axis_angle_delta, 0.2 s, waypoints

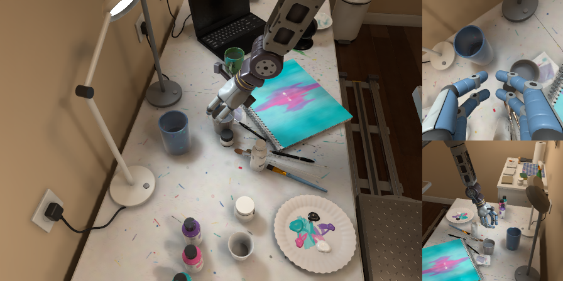R 824 -53 166, 48 -3 -88, -42 -88 -20, 12, tips 18 -15 146, 18 13 145, -18 13 145, -18 -13 145. Base. Camera 724 528 833, 12 -58 -81, -99 -16 -3

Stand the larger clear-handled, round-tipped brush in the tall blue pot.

position: -5.2 1.2 0.1; rotation: -0.06 0.93 0.37 5.6; gripper: 1.8; thumb: 0.0 -0.2 0.1; index: 0.0 0.5 0.1; middle: 0.0 0.5 0.1; ring: 0.0 -0.5 0.1
base: 0.0 0.0 0.0
